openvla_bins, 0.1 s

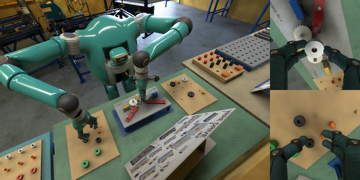R -228 206 628, 7 67 74, 32 -72 61, 29, tips 0 -24 145, 12 22 147, -12 22 147. L 42 30 678, 7 67 74, 0 75 -67, 31, tips 0 25 145, 12 -24 146, -12 -23 146. Base. Camera 650, -7 -67 -74

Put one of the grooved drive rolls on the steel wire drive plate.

128 128 128 128 128 128 58 128 128 128 128 128 128 128 128 128 116 130 130 128 130 131 33 128 128 128 128 128 128 128 128 128 128 128 128
